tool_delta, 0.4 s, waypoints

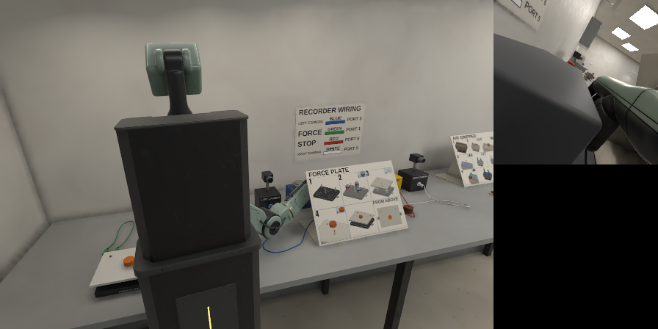R 505 620 1158, 40 89 22, 89 -43 13, 0, tips 20 44 128, 24 69 130, 8 54 76, -13 51 68. Base. Camera 1480, -1 34 94, 100 3 0

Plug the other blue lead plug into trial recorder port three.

R513496503500499507500t504514493i504484491m500499501r500500500 B500500500
